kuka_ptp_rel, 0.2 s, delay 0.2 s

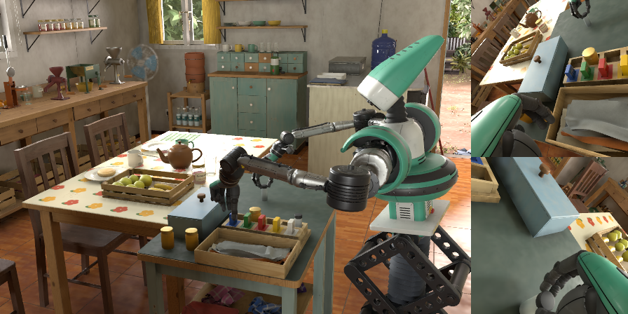R joints 89 43 -94 81 91 -43 -10, 613 -141 872, 0 0 -100, 71 71 0, 20, tips 15 28 124, 24 63 125, 6 64 126, -10 40 59, -21 40 53. L joints 79 103 -69 110 116 -61 -36, 412 417 1003, 0 -1 -100, -78 63 0, 57, tips 15 -11 124, 24 -83 125, 6 -83 125, -10 -40 66, -22 -39 59. Torso joints 242. Base. Camera -361 1556 1594, 53 -80 -29, -84 -54 -2

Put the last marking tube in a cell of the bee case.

R: PTP_REL {A1 1.11, A2 0.54, A3 0.68, A4 1.12, A5 -0.01, A6 -1.54, A7 0.82}
R: GRIP(5.8)
R: SET_ring({ring_x -0.9, ring_y 0.6, ring_z -0.4})
R: SET_little({little_x -0.4, little_y 1.0, little_z -0.7})
L: GRIP(57.0)
